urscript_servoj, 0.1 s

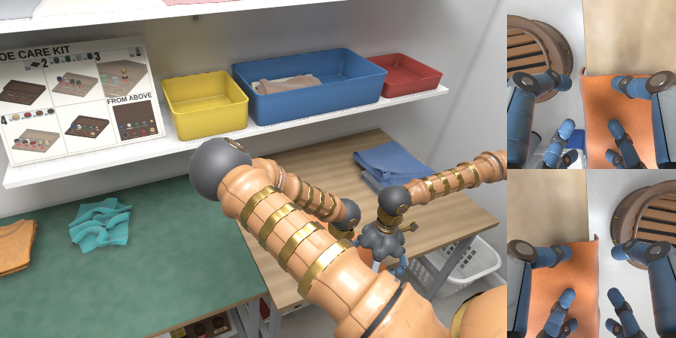R joints 35 77 -111 115 73 -78 -52, 518 -65 23, -7 0 -100, -71 70 5, 84, tips 0 -52 179, 52 0 179, 0 52 179, -52 1 179. L joints 26 99 -129 116 86 -52 -48, 518 88 23, -8 0 -100, 70 71 -5, 85, tips 0 52 179, 52 0 179, 0 -52 179, -52 0 179. Torso joints 347. Base. Camera 79 498 920, 73 -26 -64, -33 -94 1
servoj([0.6125, 1.3506, -1.9316, 2.0052, 1.2819, -1.3568, -0.9027]) # right
rq_move(146) # right
set_thumb([0.000, -0.052, 0.179]) # right
set_index([0.052, 0.000, 0.179]) # right
set_middle([0.000, 0.052, 0.179]) # right
set_ring([-0.052, 0.001, 0.179]) # right
servoj([0.4555, 1.7283, -2.2438, 2.0273, 1.4938, -0.8996, -0.8370]) # left
rq_move(145) # left
set_thumb([0.000, 0.052, 0.179]) # left
set_index([0.052, 0.000, 0.179]) # left
set_middle([0.000, -0.052, 0.179]) # left
set_ring([-0.052, 0.000, 0.179]) # left
set_torso([0.347])
set_base([0.000, 0.000, 0.0000])

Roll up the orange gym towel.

servoj([0.6147, 1.3472, -1.9370, 2.0128, 1.2868, -1.3583, -0.8982]) # right
rq_move(145) # right
set_thumb([0.000, -0.053, 0.179]) # right
set_ring([-0.052, 0.001, 0.180]) # right
servoj([0.4569, 1.7229, -2.2481, 2.0343, 1.4953, -0.8982, -0.8350]) # left
rq_move(144) # left
set_thumb([0.000, 0.052, 0.180]) # left
set_ring([-0.052, -0.001, 0.179]) # left
